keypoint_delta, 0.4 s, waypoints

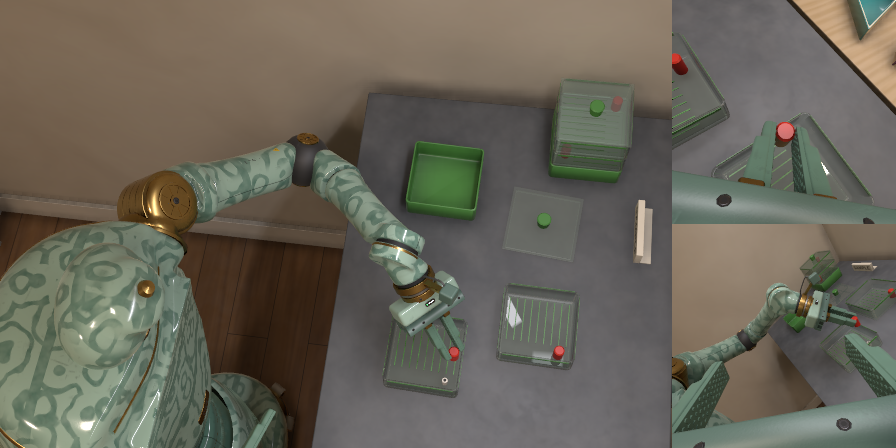R -162 1463 325, 40 25 88, 79 40 -47, 110. L 59 1698 531, 40 71 -58, -82 0 -57, 17. Base. Camera 1801, -7 91 41, 100 8 0

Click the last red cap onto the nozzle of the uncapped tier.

R500500500499500500499500501 L483513475514500508487500489 B500500500
